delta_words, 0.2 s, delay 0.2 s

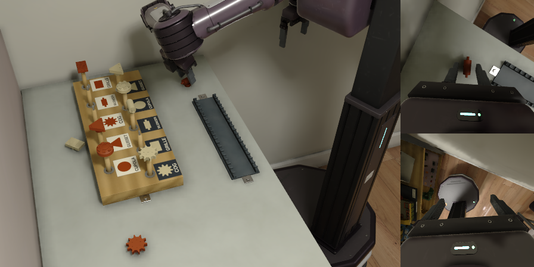R 325 920 1454, 0 100 0, 71 0 70, 110. L -41 952 1268, 26 93 24, 69 -1 -72, 41. Base. Camera 1788, 0 69 72, 100 0 0

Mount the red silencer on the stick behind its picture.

R right 0 tipaway 0 L down 11 tipaway 0 B500500500
